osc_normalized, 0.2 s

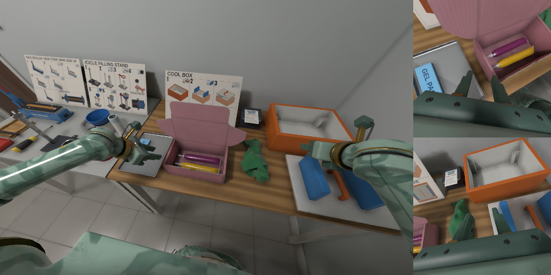R 496 -278 218, 71 1 -71, 0 -100 -1, 45. L 430 288 120, 49 -34 -80, -60 -80 -4, 42. Base. Head 11 49. Camera 152 16 588, 65 13 -75, 20 -98 0

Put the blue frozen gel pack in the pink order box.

[0.000, 0.000, 0.000, 0.000, 0.000, 0.000, 0.19, -0.033, 0.261, -0.069, -0.045, -0.052, 0.293, 0.24, 0.000, 0.000, 0.000, 0.000, 0.000]
